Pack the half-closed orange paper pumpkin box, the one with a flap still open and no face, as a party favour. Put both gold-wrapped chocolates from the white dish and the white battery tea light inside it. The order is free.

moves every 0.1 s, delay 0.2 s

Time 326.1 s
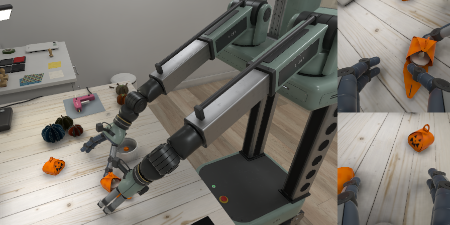C533 R437650405443571459435491576126t500425646i512574647m488574647e490598445 L458650367435575513538516591052t500535645i512466646m488466647e516597373

R501488512 L522476483t500506500i500494500m500494500
R503478519 L524471482t500502500
R504468524 L525469483t500503500i500494500m500494500
R507459527 L525468483
R508456529 L525469483t500505500i500494500m500494500
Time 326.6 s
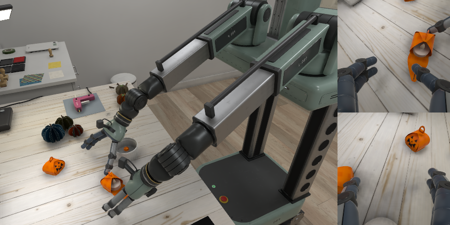C533 R438647408443571459435491576126t500425646i512574647m488574647e491596448 L464644362435575513538517591068t500544645i512459646m488459647e522591369

R507459527 L524468483
R506466523 L523470484t500504500i500496500m500496500
R504475516 L519474487
R502484511 L514482491
R501491506 L508489494
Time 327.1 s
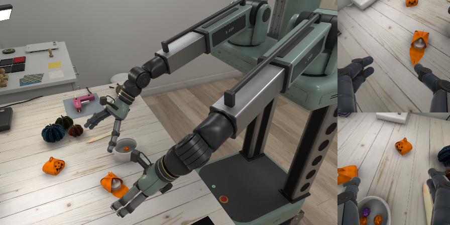C533 R440631418443571459435491576126t500425646i512574647m488574647e495582458 L474632354435575513538517591079t500549646i512452647m488453647e531581363

hold
hold
hold
L500499501
hold
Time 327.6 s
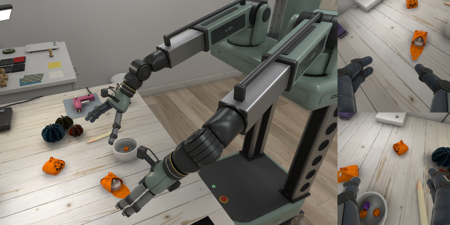C533 R441627421443571459435491576126t500425646i512574647m488574647e496578461 L478627351435575513538517591082t500550646i512451647m488451647e534577361

hold
hold
hold
hold
hold
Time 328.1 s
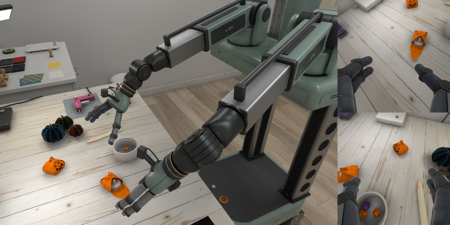C533 R441627421443571459435491576126t500425646i512574647m488574647e496578461 L478627352435575513538517591082t500550646i512451647m488451647e534577361

hold
